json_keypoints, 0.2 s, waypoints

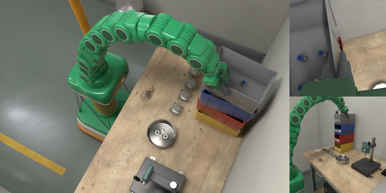R 783 -10 1362, 62 -5 -78, -12 -99 -3, 7. Camera 786 -539 2417, -24 32 -91, 89 46 -8
{"arm": {"points": [708.5, -4.7, 1456.3, 784.4, 3.1, 1362.7, 781.3, -24.0, 1361.9]}}

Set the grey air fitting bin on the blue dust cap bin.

{"arm": {"points": [708.1, -5.3, 1453.5, 785.1, 15.7, 1360.0, 779.2, -37.2, 1358.4]}}
